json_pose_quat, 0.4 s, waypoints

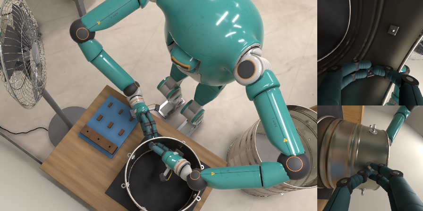R 429 138 136, 35 92 14, -28 -4 96, 0, tips 0 -4 145, 12 7 147, -12 2 145. L 444 164 130, 4 -87 -49, 36 -45 82, 7, tips 0 14 130, 12 -6 130, -12 -14 131. Base. Camera 644 344 1253, -27 -24 -93, -74 68 4
{"right": {"position": [0.429, 0.138, 0.136], "rotation": [0.230, 0.038, 0.654, 0.720], "gripper": 0.000, "thumb": [0.000, -0.004, 0.145], "index": [0.012, 0.007, 0.147], "middle": [-0.012, 0.002, 0.145]}, "left": {"position": [0.444, 0.164, 0.130], "rotation": [0.499, 0.847, 0.166, -0.076], "gripper": 0.007, "thumb": [0.000, 0.014, 0.130], "index": [0.012, -0.006, 0.130], "middle": [-0.012, -0.014, 0.131]}, "base": [0.000, 0.000, 0.000]}

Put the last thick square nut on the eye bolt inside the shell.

{"right": {"position": [0.427, 0.139, 0.134], "rotation": [0.117, 0.175, 0.612, 0.763], "thumb": [0.000, 0.006, 0.140], "index": [0.012, -0.006, 0.141], "middle": [-0.012, -0.002, 0.142]}, "left": {"position": [0.443, 0.163, 0.130], "gripper": 0.000, "thumb": [0.000, 0.012, 0.128], "index": [0.012, -0.007, 0.130], "middle": [-0.012, -0.009, 0.128]}}
